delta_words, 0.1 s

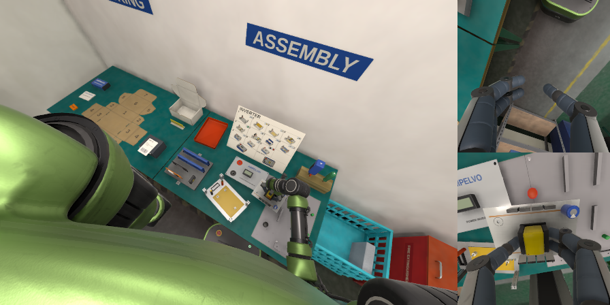R 219 876 241, 2 100 -1, 79 -2 -61, 39, tips 0 -28 145, 12 28 146, -12 28 147. L -557 866 249, 0 100 0, -14 0 -99, 29, tips 0 24 145, 12 -22 146, -12 -22 146. Base. Camera 1015, 0 87 49, 100 0 0

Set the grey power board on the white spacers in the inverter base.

R left 73 up 2 near 2 cw 3 close 15t500528488i500475492m500475492 L right 0 tipaway 0 open 1t500500500i500500500m500500500 B500500500
